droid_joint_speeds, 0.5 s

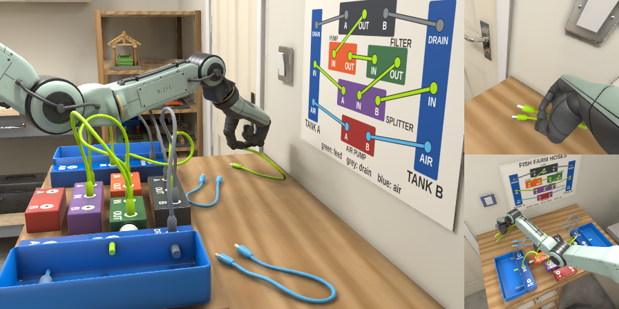R joints -24 44 60 4 -62 19, 791 361 62, -1 28 -96, 99 16 3, 0, tips 22 47 130, 25 63 132, 8 54 75, -14 52 67. Torso joints 699. Base. Camera 483 -833 371, 22 94 -25, 97 -23 0

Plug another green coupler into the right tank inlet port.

[0.01, 0.07, 0.13, 0.03, -0.21, -0.05, 1.00, 0.000, 0.000, 0.000, 0.000, 0.000, 0.000, 0.000, 0.000, 0.000, 0.000, 0.000, 0.000, 0.000, 0.000, 0.000, 0.000]
